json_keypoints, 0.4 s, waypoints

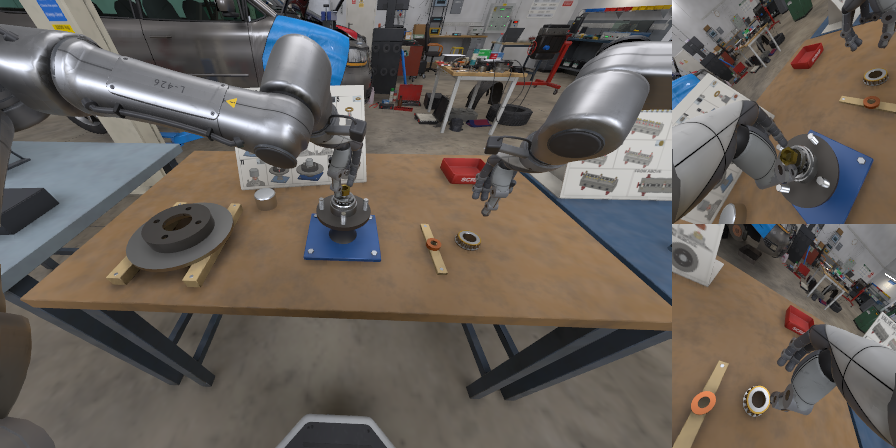R 549 -309 120, 0 0 -100, 97 -26 0, 42, tips 14 22 134, 26 80 135, 7 80 135, -11 43 71. L 549 -2 152, 0 1 -100, -88 47 0, 19, tips 15 -26 134, 17 -75 135, 7 -47 80, -11 -44 71. Base. Camera 138 3 415, 74 2 -67, 3 -100 0
{"right": {"points": [548.3, -309.6, 239.6, 518.9, -301.5, 119.5, 578.4, -317.4, 119.6], "thumb": [13.9, 22.0, 134.1], "index": [25.6, 79.5, 135.4], "middle": [7.0, 80.0, 135.4], "ring": [-10.8, 43.2, 71.3]}, "left": {"points": [548.7, -2.8, 272.4, 531.4, 7.1, 152.5, 565.8, -11.0, 152.3], "thumb": [14.6, -26.1, 133.9], "index": [16.7, -75.4, 135.2], "middle": [7.0, -46.9, 79.8], "ring": [-10.6, -43.5, 71.5]}, "base": [0.0, 0.0, 0.000]}

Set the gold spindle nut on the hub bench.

{"right": {"points": [548.2, -310.8, 239.3, 518.5, -302.5, 119.3, 578.4, -318.6, 119.4], "thumb": [14.2, 22.1, 134.1], "index": [25.7, 79.9, 135.3], "middle": [7.0, 80.1, 135.4], "ring": [-10.8, 43.2, 71.4]}, "left": {"points": [548.6, -1.9, 272.6, 534.9, 9.1, 152.7, 561.6, -13.5, 152.6], "thumb": [15.6, -30.1, 133.9], "index": [16.7, -71.4, 135.2], "middle": [6.9, -47.2, 79.3], "ring": [-10.6, -43.2, 70.8]}}
